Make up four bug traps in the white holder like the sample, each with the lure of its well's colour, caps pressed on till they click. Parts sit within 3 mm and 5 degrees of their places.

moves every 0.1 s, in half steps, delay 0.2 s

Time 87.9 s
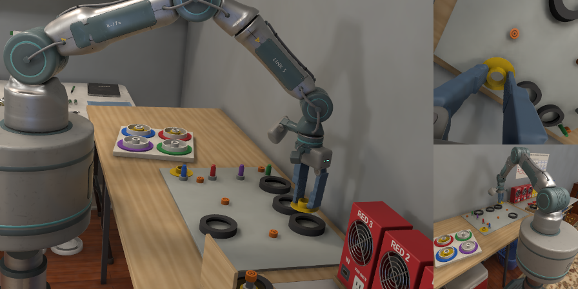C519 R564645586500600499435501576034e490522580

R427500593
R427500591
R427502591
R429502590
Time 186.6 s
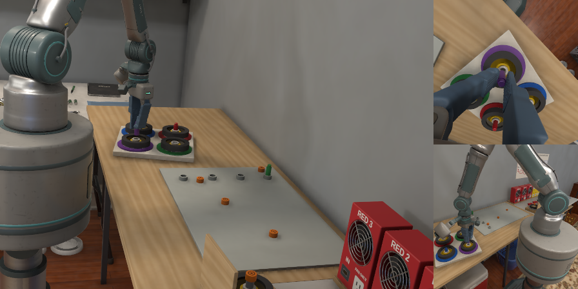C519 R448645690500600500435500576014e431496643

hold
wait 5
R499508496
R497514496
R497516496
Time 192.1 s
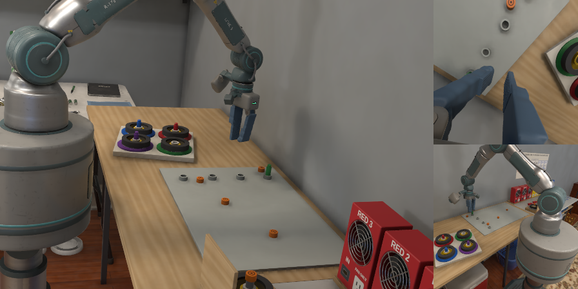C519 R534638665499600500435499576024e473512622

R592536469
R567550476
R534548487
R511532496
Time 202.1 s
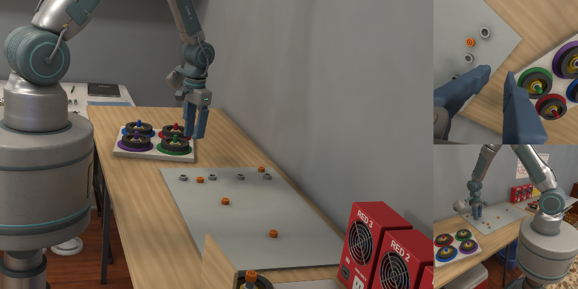C519 R496638658499600501435499576030e455494620

R552502387
R552502385
R552504385
R552506385
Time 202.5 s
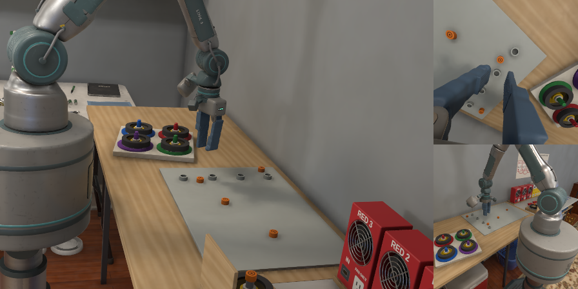C519 R508638633499600501435499576030e461493608

R550512388
R550524394
R546542405
R531564434
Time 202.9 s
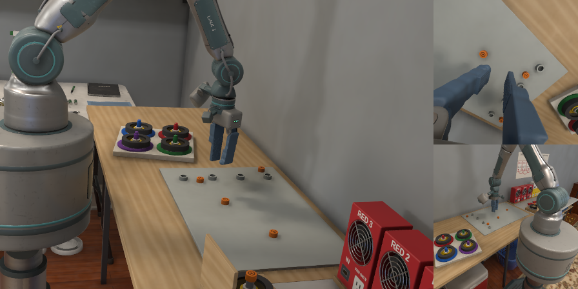C519 R518640612499600501435499576030e468496596

R514578467
R502564491
R500540498
R500516498
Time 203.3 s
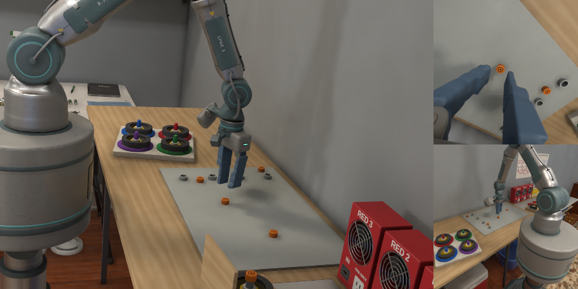C519 R521652606499600501435499576030e478505592

R499508496
hold
hold
hold
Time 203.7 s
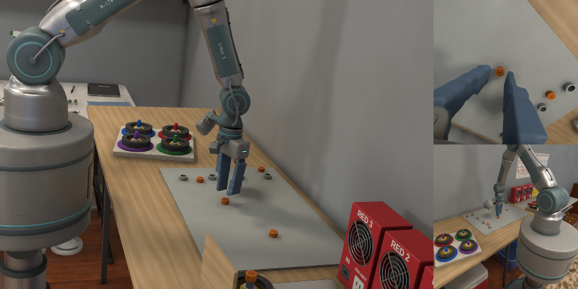C519 R521654606499600500435500576030e479506593

R500512498
R500524500
R500534500
R500534498
R499530496
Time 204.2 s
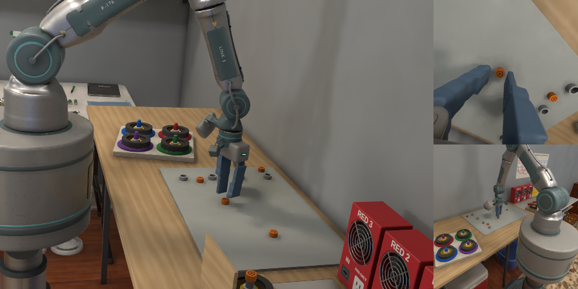C519 R521658606499600500435500576030e481509593

R499524494
R501514494
R499510496
hold
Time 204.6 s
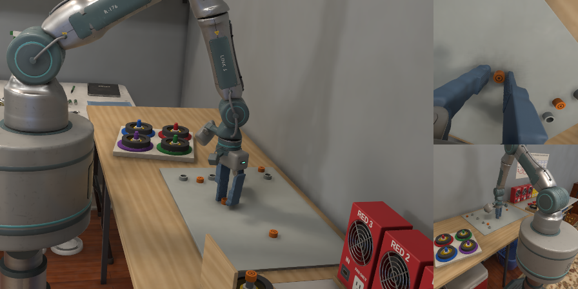C519 R521663606499600500435499576030e483512594

hold
hold
R500504498500500500470
hold
hold
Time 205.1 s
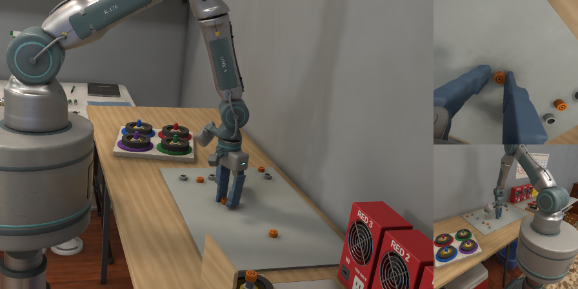C519 R521663606500600500435500576030e484513594

hold
hold
hold
hold
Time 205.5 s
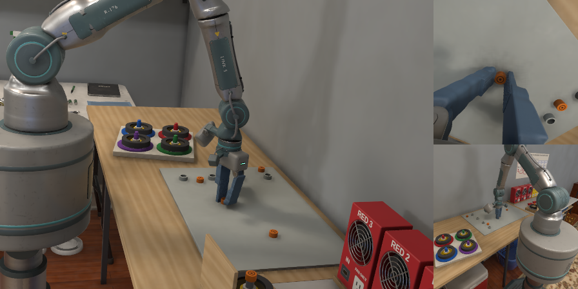C519 R521663606500600500435500576020e484513594

hold
R498480498
R498454498
R498422500
R493410507
R485418538
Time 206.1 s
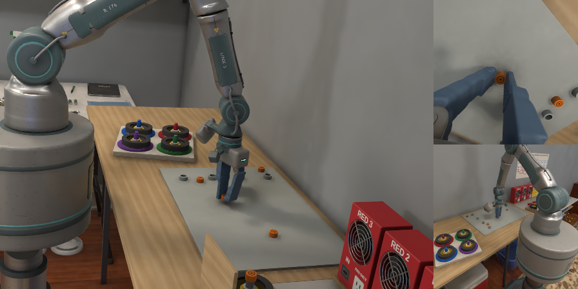C519 R521655606500600500435500576020e479506593

R474442571
R465470597
R462486606
R460496606
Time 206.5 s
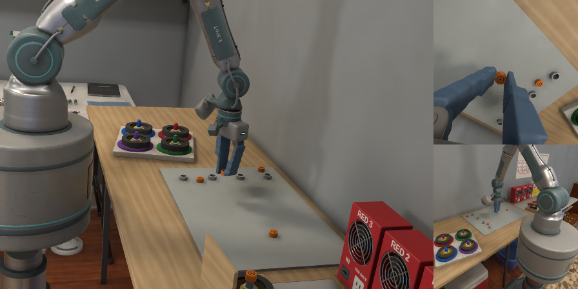C519 R518642616500600499435501576020e469497599

R460498606
R460500606
R461502608
R461502608
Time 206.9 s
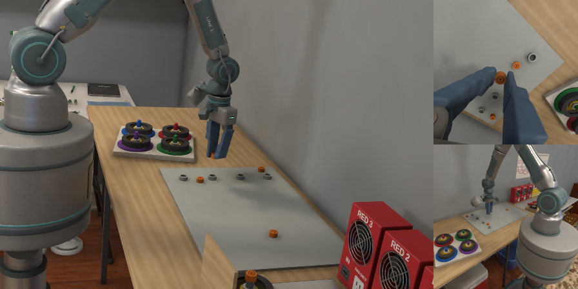C519 R510641638500600499436501576020e464497612

R459502608
R459502608
R460502606
R461500608
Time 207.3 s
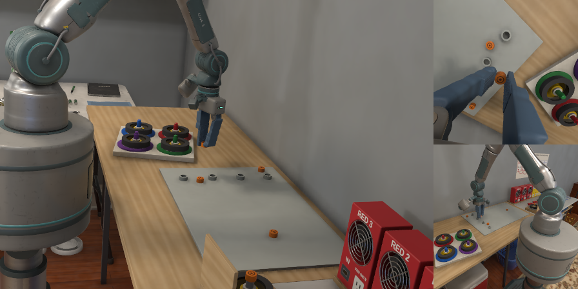C519 R502641660500600499436501576020e458498624

R460500606
R461500608
R460502606
R460502606
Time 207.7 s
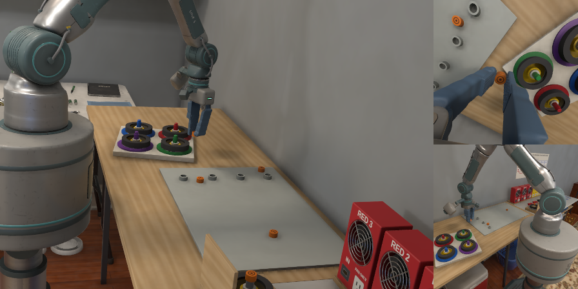C519 R494641682500600499436501576020e453502635

R460500606
R460500606
R460500606
R463502597
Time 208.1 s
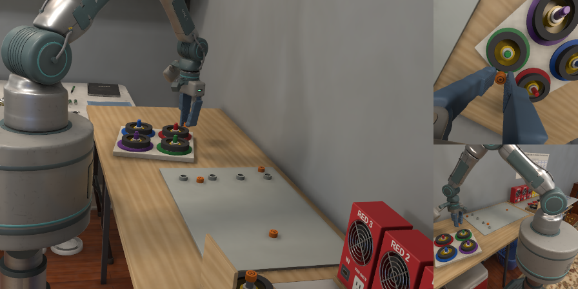C519 R486641704500600499436501576020e448508646

R468500584
R480504553
R491506524
hold
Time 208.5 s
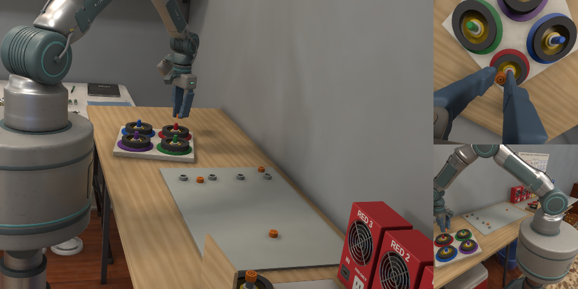C519 R479641724500600499435501576020e444515654

R499502496
hold
hold
hold
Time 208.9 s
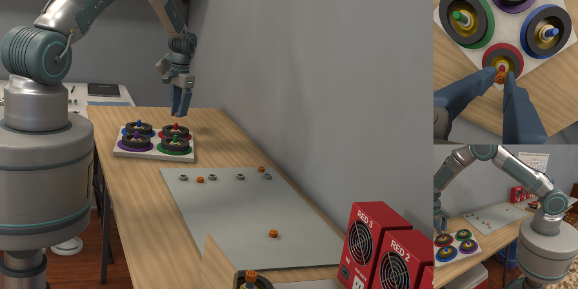C519 R479642725500600500435500576020e444515654

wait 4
R497512495
R494522493
R494526493
R497520496
R499516496
